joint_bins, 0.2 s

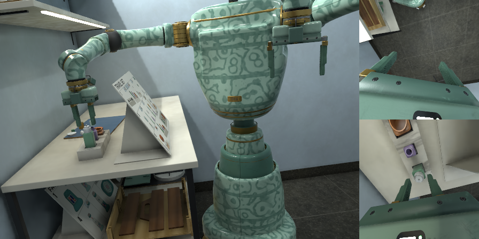R joints 103 56 -110 72 -109 91 145, 547 -444 129, 0 0 -100, -38 93 0, 43. L joints 114 51 -97 107 138 -112 92, 468 245 256, 0 0 -100, 0 100 0, 110. Torso joints 315. Base. Camera 1255 268 369, -87 -42 -28, -40 91 -11

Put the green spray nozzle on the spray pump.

149 147 122 150 118 148 113 99 128 128 128 128 128 128 128 255 128 128 128 128
